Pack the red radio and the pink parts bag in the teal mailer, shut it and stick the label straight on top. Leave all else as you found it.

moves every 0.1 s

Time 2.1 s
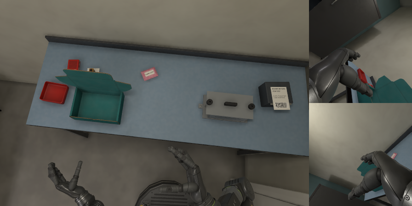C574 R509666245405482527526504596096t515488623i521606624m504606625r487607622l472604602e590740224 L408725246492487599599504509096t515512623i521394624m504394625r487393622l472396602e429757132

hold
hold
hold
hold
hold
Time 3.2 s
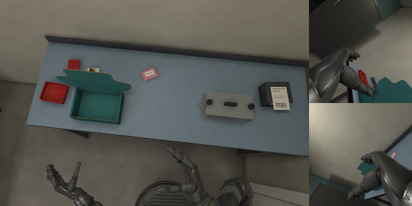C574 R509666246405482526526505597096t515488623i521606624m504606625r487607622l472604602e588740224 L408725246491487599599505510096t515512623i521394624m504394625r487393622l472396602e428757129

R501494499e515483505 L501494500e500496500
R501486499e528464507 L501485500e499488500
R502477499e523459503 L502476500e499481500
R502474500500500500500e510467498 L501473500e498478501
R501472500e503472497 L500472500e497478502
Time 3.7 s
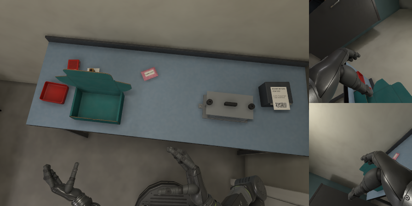C574 R509658245405482526526504597096t515488623i521606624m504606625r487607622l472604602e596725225 L408717246491487599599505510096t515512623i521394624m504394625r487393622l472396602e428751130

R501475502e502475496 L500476501500500500500e498478501
R501480503e499484492 L501480501e501479500
R502488503e500492488 L502488501e504482498
R502496501 L502495501e504491498
hold
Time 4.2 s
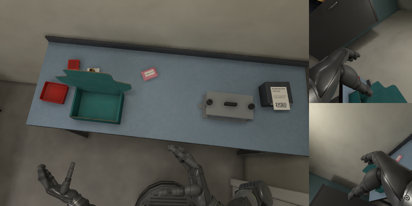C574 R509649246405482526526504597096t515488623i521606624m504606625r487607622l472604602e596718221 L408709246491487599599505510096t515512623i521394624m504394625r487393622l472396602e428741129

hold
hold
hold
hold
hold
Li501500500m501500500r500516501l500505502
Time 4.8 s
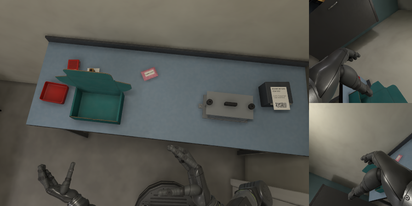C574 R509650246405482526526504597096t515488623i521606624m504606625r487607622l472604602e596718221 L408709246491487599599505510096t515512623i521394624m504394625r487393622l472396602e428742129

R501499501 Li502500500r500544493l502529507
Li502500500m502500500r502562465l506558491
Lr503548448l507558463
Lr502520457l505533455
Lr501504481l501507467
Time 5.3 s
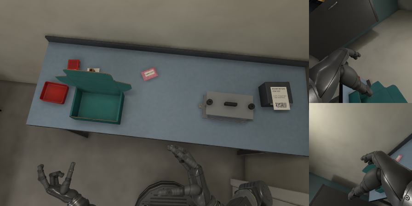C574 R509650246405482526526504597096t515488623i521606624m504606625r487607622l472604602e596718222 L408709246491487599599505510096t515512623i523394624m506394625r490460574l479462574e428742129

Lr500500496l500500489
Lr500500498l501500498
Ri499500500m500496500 Lr500500496l500500497
Ri497500500m500476497r500484501l500495502 Lr500500498l500500498
Ri496500500m501449480r500456492l502471507 Lr500500498l500500498
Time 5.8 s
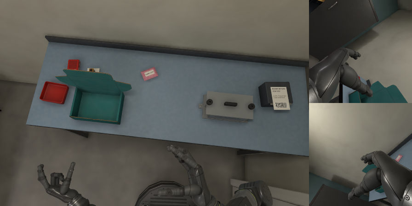C574 R509650246405482526526504597096t515488623i520606624m504599625r487603622l472603603e596718222 L408709246491487599599505510096t515512623i523394624m506394625r490460568l479461560e428742129

Ri495500500m502445456r502438465l506442491 Lr500500499
Rm502466457r503452448l507442463
Rm501488473r502478457l505467455 Lr500500499
Rr501497480l501493467
Rm500499495r500500495l500500489
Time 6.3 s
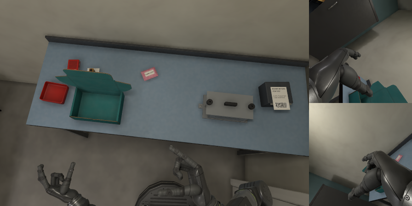C574 R509650246405482526526504597072t515488623i515605624m506544578r490539570l478539565e596718222 L408709246491487599599505510096t515512623i523394624m506394625r490460566l479461560e428742129

Rr500500498l501500498
Rr500501497l500500498
Rr500501497l500500498
Rr500500498 L502499501
Rr500500499l500500499 L504498505499502502500
L509496511499504505500e497500506
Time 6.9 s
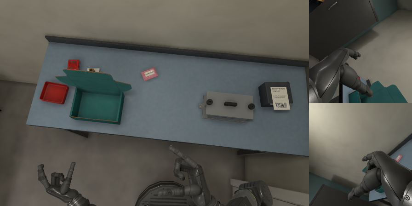C574 R509650246405482526526504597072t515488623i515605624m506544575r490540566l479539560e596718222 L409709247492487599599505509096t515512623i523394624m506394625r490460566l479461560e428741130

L514494518499507508500e497502511
L521492524499510511500e496503515
L527490530498513515500e493502520
L533488534498515519500e491501524
L539487537498517523500e489500528
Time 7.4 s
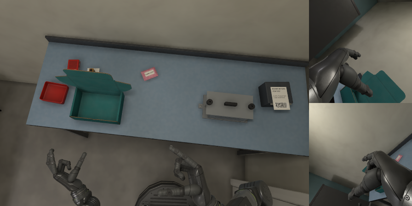C574 R509650246405482526526504597072t515488623i515605624m506544575r490540566l478539560e596718222 L421705260513490599596527490096t515512623i523394624m506394625r490460566l479461560e425743139

L545487538499518526500e488498531
L550488537500519530500e487496533
L553490535500521534500e487494535
L554494531501521537500e486491536
L554497527502521540500e484487538
